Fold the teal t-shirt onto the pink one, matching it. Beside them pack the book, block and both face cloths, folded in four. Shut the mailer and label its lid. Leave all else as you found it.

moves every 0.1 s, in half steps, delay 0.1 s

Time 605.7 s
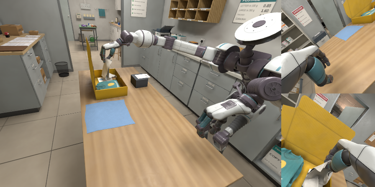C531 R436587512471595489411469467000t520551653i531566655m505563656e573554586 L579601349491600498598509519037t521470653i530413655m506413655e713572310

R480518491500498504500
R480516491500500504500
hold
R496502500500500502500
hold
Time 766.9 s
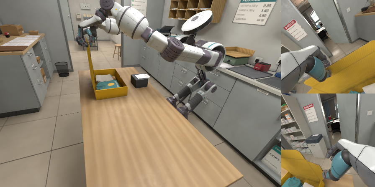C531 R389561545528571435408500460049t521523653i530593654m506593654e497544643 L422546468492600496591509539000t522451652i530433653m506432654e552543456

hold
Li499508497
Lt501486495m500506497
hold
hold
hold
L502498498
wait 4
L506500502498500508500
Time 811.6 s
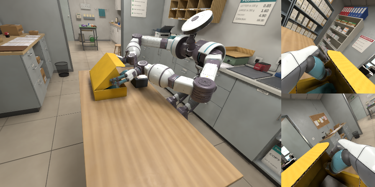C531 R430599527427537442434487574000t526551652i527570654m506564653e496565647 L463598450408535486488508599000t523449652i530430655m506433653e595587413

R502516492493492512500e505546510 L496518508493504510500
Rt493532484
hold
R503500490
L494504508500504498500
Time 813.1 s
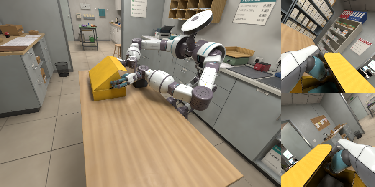C531 R430603528425530441435485575000t524550652i527570654m506565654e497575649 L463603450405529485487509599000t523449652i531431655m506432654e598601415

L500506496e510512499
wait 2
Rt497526488i502479491m501490495
Rt497510496i501492497m500496498
Rt499500500i499500500m500501500
Rt499500500i499501500
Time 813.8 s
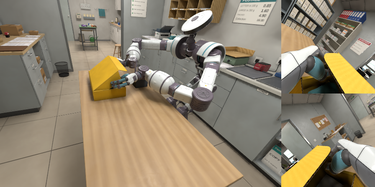C531 R429603529426530440434485574000t524550652i528569654m506565654e497575651 L464603449405528486488509599000t522450652i529432654m506432654e600603415

R500502498
Rt499501500
Rt499499500i500501500m500502500 L500506498
Rt499497499i500503499m500504499
Rt499496499m500504500
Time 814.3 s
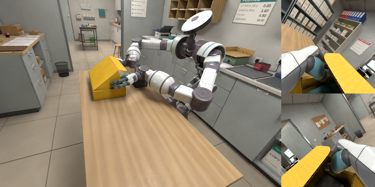C531 R430603529426530439434485573001t523548653i527572654m506567654e498574651 L464603449405528486488509599000t522450652i529432654m506432654e600603415

Rt500498499m500502500
Rt500498500i500502500m500502500
Rt499496501i501503501m500505500
R500500500t499495501i502503501
R508496506i502502501m500504501
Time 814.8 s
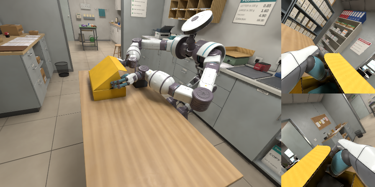C531 R430604529427530439433485573010t523543652i527575653m506573654e498574651 L464603449405528486488509599000t522450652i529432654m506433653e600603415

R519490515t499497501i502501501
R531486526t499498500
R538482532t500498500m500502500
R538480536i500501500
R534482536t500499500
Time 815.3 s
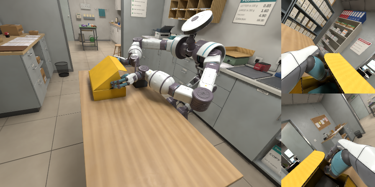C531 R436601534427530439433485573018t521538653i530578655m506577655e499573657 L464603449405528486488509599000t522450652i529432654m506433653e600603415

R532484538t500498500i500502500m500502500
R530482542i500502500m500502500
R518486531t501508499 Lt498466483i499529485m500500501
Rt501514498 Lt498467484i499527486m501508495
R498498508t501519497
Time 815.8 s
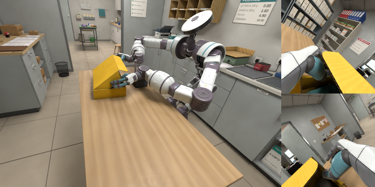C531 R445596542427530439433485573037t521522655i530580655m506580654e503571666 L464603450405528487489509599000t521452653i529434654m506433654e599603415

Rt501522496 Lm500504497
Rt501523495
R496498508500500498500t501525495
R495498510t502526494
Rt502527494
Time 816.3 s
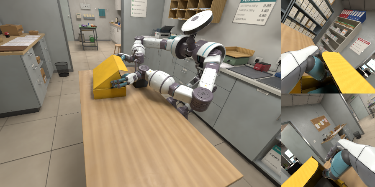C531 R445596542427531439433485573035t521525655i530580655m506580654e503570665 L464603450405529487489509599000t522452653i530435654m506436651e600603415

Rt502528493
Rt501529493
Rt501529492 Lt505463483i498521490m500504498
R497496510t501529492
R502498500t501529491
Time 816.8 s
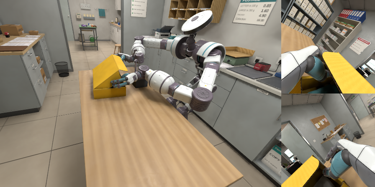C531 R445597542427531439433486573030t522530654i530580655m506580654e503570665 L463603451405529487489509599000t522453653i530435653m506437651e599603416

R504498492t501528491 L503504484498498498500
R506500492t501526492
R504500494
R502500496t500518494
R504500502t500515495
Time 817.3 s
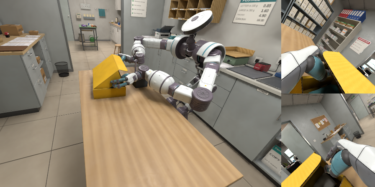C531 R446597538427531439433486573016t522544652i530580655m506580654e501571662 L463603450405529487489509599000t525453653i534435654m506438651e599603415

R510502509t500511496e504506506
R519502515t500509496e507512516
R527502522t500508497e509506519
R531502524t500508497
R531500524t501509497
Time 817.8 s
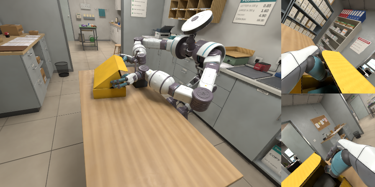C531 R450598539427531439433486573017t521542652i530580655m506580654e502572663 L464603450405529487489509599000t525453653i534435654m506437651e600603415

R525498525502498498500t501509497i500501500m500501500
R510494531508492492500
R500490540513486487500t500512496i500502500m500502500
R493486556515484485500t499516496
R488482567515482485500t499516496i500502500m500502500
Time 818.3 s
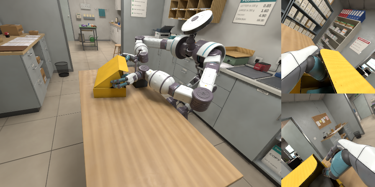C531 R456598543431536437429485569031t523529654i530581655m506581654e506569670 L464603451405529488490509599000t525453653i533436654m506437651e600603415

R482482565515482483500t499494502
R479484555513484487500t500488503
R486490529506490492500 Lt501466483i495523488m501506497
R496498508t500494501
hold
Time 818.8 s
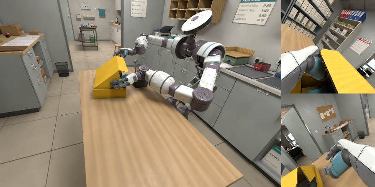C531 R453594559446552434419488557027t522535653i530583655m506583654e520563691 L464603449405530486489510599000t524451653i532434654m506435651e600603415

L500504498
hold
Rm500501500
R502484500506492496500t500498500i500502500m500502500
R506462500516482493500t500499500i500501500m500501500
R508450502520476493500t500497500i500503500m500503500e525476525
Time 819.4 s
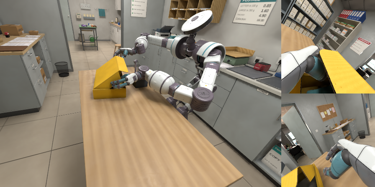C531 R453593559449554434417488554031t521532653i530584655m506584655e520562692 L464603449405529486489510599000t523451652i529434654m506435651e600603415

R506452500521474491500t500499500i500501500m500501500e521480521
R504456496521474491500t500496500i500503500m500503500
R504458492521474491500t500499500i500501500m500501500
R505458490521474491500t500496500i500503500m500503500
R505462488521476491500t500499500i500501500m500501500
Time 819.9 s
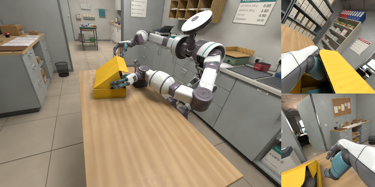C531 R455582558469570436406486531038t521529653i530587655m506587655e525555696 L464603449405529486489510599000t523451652i529434654m506435651e600603415

R503466486518476493500t500496500i500503500m500503500
R501470484519474491500t501500500i500501500m500501500
R503472482521474491500t501497500i500504500m500503500
R503474482520476493500t500499500i500501500m500501500
R503478476520476495500t500496500i500503500m500503500e480482473 Lt503467484i499524488m500507496
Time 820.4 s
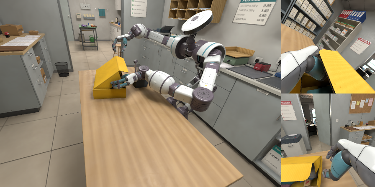C531 R457573555489583446401491506043t521526653i530590655m505590655e523547693 L464603449405529486489510599000t523451652i529434654m506435651e600603415

R504480466518476499500t500499500i500500499m500501500
R503484454518476501500t500496500i500503500m500503500
R501484444518476501500t500499500i500501500m500501500
R502486436520476501500t500496500i500504500m500504500
R502488432520476503500t500499500i500501500m500501500 Li497523489
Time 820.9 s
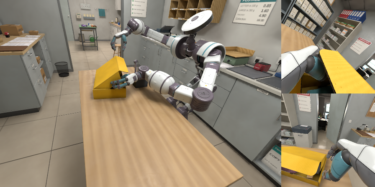C531 R459568545501592460402494482051t521522653i530593655m505594655e516540682 L464603449405529486488510599000t524451653i532434654m506435651e600603415

R502490432518476503500t500496500i500504500m500503500e466474430
R504494434518476501500t500499500i500501500m501500500e468482432
R504500438514482501500t500496500i500504500m500504500
R506504436508488500500t500499500i500501500m500501500
R508512436504492498500t500496500i500503500m500504500
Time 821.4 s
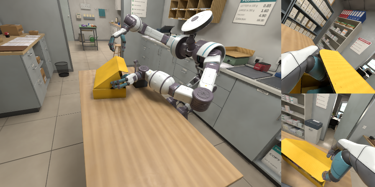C531 R460566530507597476408497461056t521520653i530597655m506596655e507533663 L464603449405529486488510599000t524451652i531433654m506435651e600603415

R508520434504492498500t500499500i500501500m500501500
R506524436504492498500t500496500i500503500m500504500e479500443
R505526442504492498500t500499500i500501500m500500499e481504447
R505526456504492498500t500496500i500504500m500503500e484508457
R504524470504492498500t501499500i500501500m500501500
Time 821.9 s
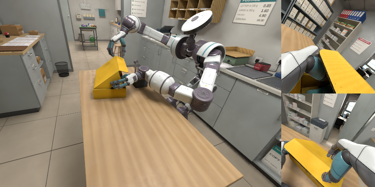C531 R462571513510598482411501454065t521515653i530600655m506601655e501531647 L464603449405529486488510599000t524451652i531434654m506435651e600603415

R503524484t501497500i500503500m500503500
R500522496500498500500t500502500i500499500m500499500
R500520504t500501500i500499500m500499500
R502520506t500509500i500495500m500497500
R502514504t500501500i500499500m500499500
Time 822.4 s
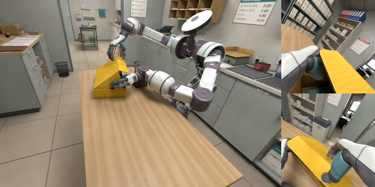C531 R463578508512598485414503449067t521514653i530602655m506602654e500533643 L464603449405529486489510599000t524451652i531433654m506435651e600603415

Rt500501500i500499500 Lt503468485
Ri500499500m500498500
hold
Lt502472488i498520491m500506497
Lt501488496i499509497m500503499
Lt499500500i499500500m500499500e504514504
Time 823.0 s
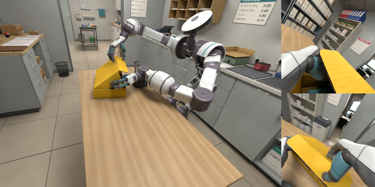C531 R463579508512598485414503449061t521517653i530599655m506599655e500533644 L464603449405529486488510599000t524451653i533434654m506435651e600603415

Lt498500500i497499500
Lm500499500
R500502500 Lt499500499i499499499m500499500
Li499500499
Lt499503499i499497499m500497500e502510502
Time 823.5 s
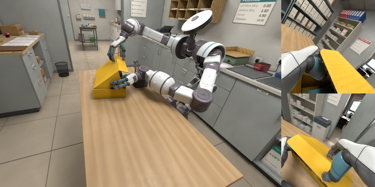C531 R463579508512598485414503449061t521517653i530599655m506599655e500533644 L464604449405530486489510599001t525453653i532432655m506433652e600605416

Li500497500e502518506
Lm500499500
Lt499503500i500496500m500497501
Lt498504501i499496501m500495502e502510502
Lt498503501m500495502e502518506
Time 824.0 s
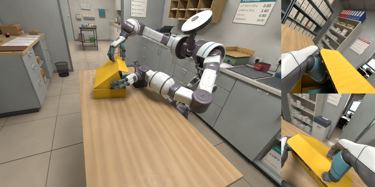C531 R463579508512598485414503449061t521517653i530599655m506599655e500533644 L464604449406530486489510599008t524457652i531428654m506430652e601607416

Lt499505501i499495501m500493502
L500500498i499496500
Lt499503500
hold
hold
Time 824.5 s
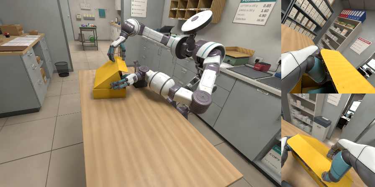C531 R463579508512598485414503449061t521517653i530599655m506599655e500533644 L464604449405530486489510599021t522463653i530421655m506422654e601610417

hold
L508500502e506510502
L518500505m500499500e512518503
L531500510
L543500513
L551498513
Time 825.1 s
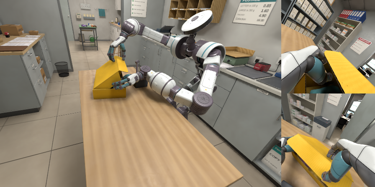C531 R463580508512598485414503449061t521517653i530599655m506599654e500533644 L467604450405530486489510599023t521464653i530421655m506421655e603612417

Rm500499500 L551500513
L542500506e528520498
L530498500m500501500e526522499
L521498491500508494500e533502488
L511494483499518486500t500499500i500502500
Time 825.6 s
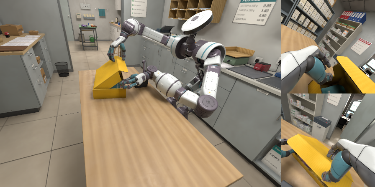C531 R463579508512598485414503449061t521517653i530599655m506599655e500533644 L479603452405530486489510599023t521464653i530421655m506420655e611616415

L510490473499522484500t500497499i500503499
L512488467501522484500t500499500i500502500m500501500
L514488463501524482500t500499500i500501500
L514484457499524482500t501492498i500506499m500503499e566442462
L515484453499524482500t500499500i500502500m500502500e566438464
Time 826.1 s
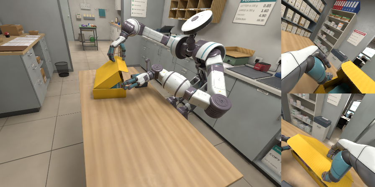C531 R463580508512598485414503449061t521517653i530599655m506599654e500533644 L483602445410543503509510599019t521462653i530423655m506422654e625608407

L517482453501524484500t500497500i500502500m500501500e566442470
L512488467501516488500t501489497i500507497m500504498
L505494484500508496500t500501501i500499500m500501500
L500498498
hold
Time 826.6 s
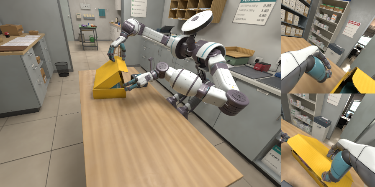C531 R463579508512598485414503449061t521517653i530599655m506599655e500534644 L486599437417553517526509596005t522453651i530430653m506426653e637596401

L500500500
hold
L500494498498504496500t500499500m500501500
R502504500 L498478492495514490500i500501500
R504506500498500502500 L497462488491522485500t500498500i500502500m500502500
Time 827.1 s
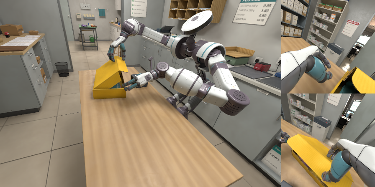C531 R463579508512598485414503449061t521517653i530599655m506599654e500534644 L486598437418554518527509596014t521459653i530425654m506425654e638596401

R506508500498500504500 L495458488489526485500t500495499m500501500
R506510502 L493458490489528485500t500499500i501500500
R506510502498500502500m501499500 L491462489491528483500t500498499i500501500e502456492
R504510500498500502500 L489464487491528483500t500493498i500505499m500502499e496458494
R504510500498500502500 L485464489491528485500t500499500i500502500m500502500e486466497
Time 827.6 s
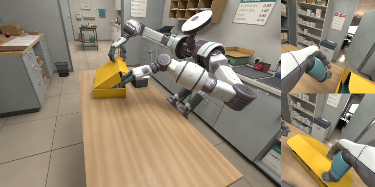C531 R464581509509598483414499450061t521517653i530599655m506599654e500534646 L484588434433568531552512585008t522455653i530427654m506427654e639585399

R506510500498500502500 L483468489489528485500m500501500e480470499
R504508500498500504500 L483470489489528483500t501493498i500505498m500503499
R504510500 L482472491491528483500t500500501i500501501m500501501
R504510500500498502500 L480476491491526485500t499499501i500502501m500504501
R506510500498498502500m499501500 L478480491489526485500t499500501i500502501
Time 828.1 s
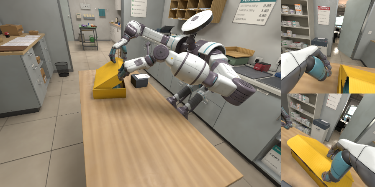C531 R465583509506598481414496450061t521517653i530599655m506598654e500535647 L481580432453580539574511567001t522451653i530431654m506430654e633577398

R506510500498500502500 L476484493489528485500t500496500i500505500m500506500
R504508500498500502500 L474486495489528485500t501493498i500506498m500503499
R504510500498500504500 L470490498487526489500t502481493i499514495m501506497
R504512502498500504500 L466492506484526493500t503472488i499519491m501509495
R504512502498500504500e500514508 L457494516482526495500t503480492i499514494m500505497e445482517
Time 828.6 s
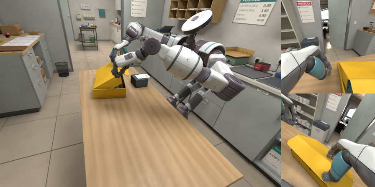C531 R466585509503598480414492449062t521517653i530599655m506599654e501536649 L474577431474589538589507545000t521447652i530435655m506437653e620573401

R504512502498500504500 L447494523482526495500t502489496i498508496m500501499
R506514502498500502500m500500501 L438492531484526495500t500498499i497502499m500499501
R504514502498500502500 L436494536484526495500t500502500i499501500m500498501
R504512502496500504500 L433496542482524495500i500501500
R504510502496500504500 L431496546482524495500
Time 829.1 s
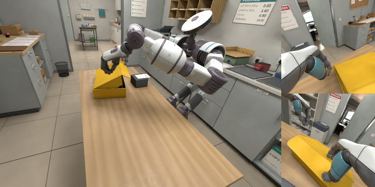C531 R467588509499597478415488450062t522517653i530599655m506600655e501538651 L460576438487595529598508520000t520448652i530434655m506436654e600568408

R506510502498500504500 L431494550484526497500e417474549
R504510500498500504500m500498500 L435498550484526495500e421472554
R502508500498500504500 L441498549482526495500e427474556
R502504500498500502500 L445498551484524497500i500502499e431478556
Rm501498499 L447502551488516499500e439486553
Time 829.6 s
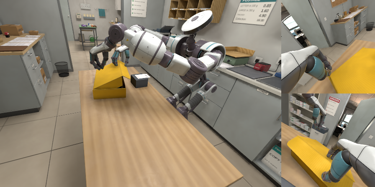C531 R468590510495597475415483450062t522517653i530599655m505600655e501540652 L443575451497599516600504494000t520449652i531435655m506435654e578562423

L447508553492512500500e449490551
L447512557494512502500e449490551
Rm500498500 L444514563494510502500
L444520567494510502500t501498500
L444524571494512502500
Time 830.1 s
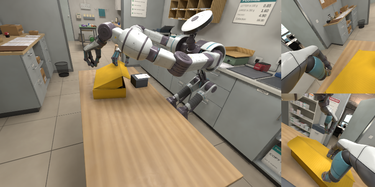C531 R468590509495597475415483450061t522517653i530599655m506599654e501540653 L428578466499600510598502482000t520449652i531435654m506435654e562558438

L446528569494512500500
L448528567494510500500
L450530565494510502500
L454532561494510502500e462496570
L461534554494512502500
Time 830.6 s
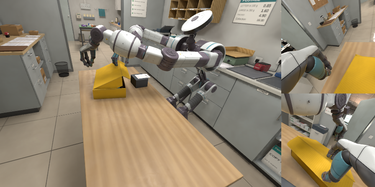C531 R468590510495597475415483450061t522517653i530599655m506599655e501540653 L414586484501600505596501471000t520448652i531435654m506435654e548559458

L467532546494512502500
L476534539494510502500
L482532529496508502500
Rm499498500 L489534521
L493534518498502500500
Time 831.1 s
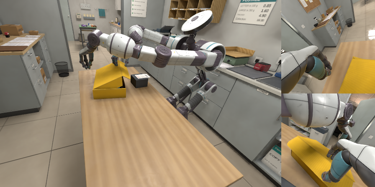C531 R468590510495597475415483450061t522517653i530599655m506599655e501540653 L407595495500600501593500462000t520448652i531435654m506435654e541559474

L493538514
L493540514i499503499
L495542514
L497542512
L499546510
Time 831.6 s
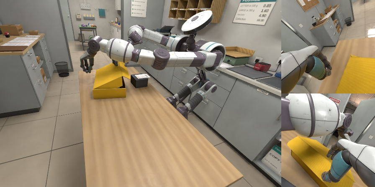C531 R468590509495597475415482450061t522517653i530599655m505599655e501540653 L406605499500600500592499462000t520449653i530435654m506435654e540565477

Rm500498499 L501546510i500502499e509524486
L506546508
L506540504
L504524502
Rm501499500 Li500502500
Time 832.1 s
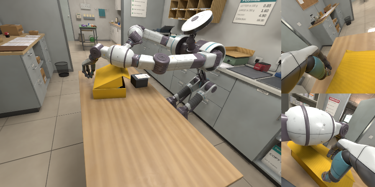C531 R468590510495597475415483450061t522517653i530599655m505598654e501540653 L407617501500600500592499462000t520449653i530435654m506435654e541572474

hold
hold
R500504500496500506500t500501500i500499500 L506500500
R500506502493500512500t500502500m500500501 L512500503
R500506502493500514500t500506499i500496499m500499500 L514500503t502498500i499503499
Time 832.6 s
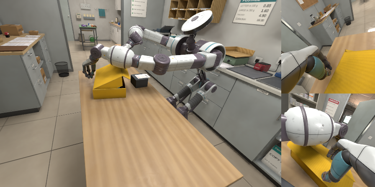C531 R468590510492596473416479451060t522517653i530598655m506598654e501541653 L408617501500600500592500462000t520449653i531435655m506435654e541572473

R500506502491500514500t500508500i500495500 L512500501
R498508502491500514500t500508500i500495500m500497500 L508502500
R498510502491500514500t500508500i500496500m500497500 L504502502t501498499i500502499
R498510502491500514500t499498500i500502500m499500500
R498510502491500516500t499497500m499500500
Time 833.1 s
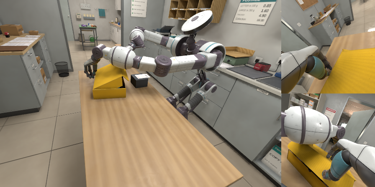C531 R468592510480592466419465453050t522524653i530593654m506595654e501545657 L410617502500600500592500462000t520449653i530435655m506435654e543574468

R498510502491500518500 L500500500
R498510502489500517500t499500500i500499500m500499500
R498510504489500515500t498501500i500499500e501538516
R498510504489500515500t499502500i500499500m500499500
R496512502489500517500t499504500i500499500
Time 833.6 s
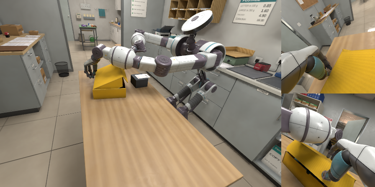C531 R467593510468585459425450456054t523520653i530594654m505595654e501552660 L410617502500600500592500462000t520448652i530435655m506435654e543574468

R496512502489500519500t499510499i500494500m500497500
R496510502489500519500t500520496i500488498m500494499
R494510502489500519500t501524495i500486497m500492498e501526510
R492508502489500519500m500493499e502512506
R494508502489500519500t498492501i500505501m500502501e500504500
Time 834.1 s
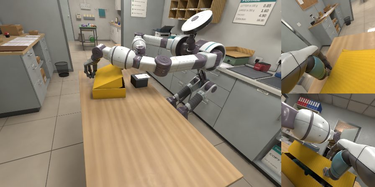C531 R466595511456575452434436461035t523532652i530587653m506588653e502560662 L410617502500600500592500462000t520448652i530435655m506435654e543574468

R494506502493500514500t497487503i499507502e500502502 Lm500501500
Rt496485503
R494502500t496491501i500501500
Rt496496500
Rt497500500
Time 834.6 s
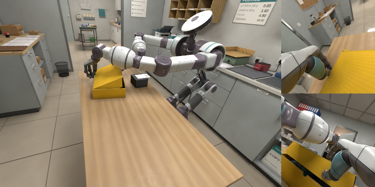C531 R466595511449569448440429464051t522520654i530591655m505590654e502560663 L410616502501600500592499462000t520448652i530434655m506435654e543574468

hold
R496504500498500502500t498505499i500498500m500499500
R494508502493500510500t499507499e500502502 Lt501500500
R494512502491500518500t500516497i500493499m500497499e498504496
R496514502489500519500t501527494i500486497m501493498e498518498
R496516500489500517500t502530493i500483496m501491498e496516494
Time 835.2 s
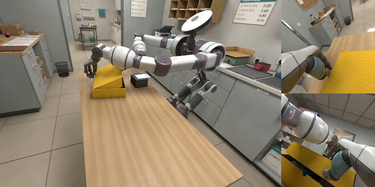C531 R465596511445564446444424467044t522524653i530588654m505589654e502560663 L410616502501600500592499462000t519448652i530434655m506435654e543573469

R496514500493500512500t501519495i500488497m500495499e496502492
R498514500498500506500t499509498i499489498m500496500e496494492
R500514502498500504500t498503500i499492499
R500514502t498499501i500495500m500499501
R498508502t498497501i500498500m500501501
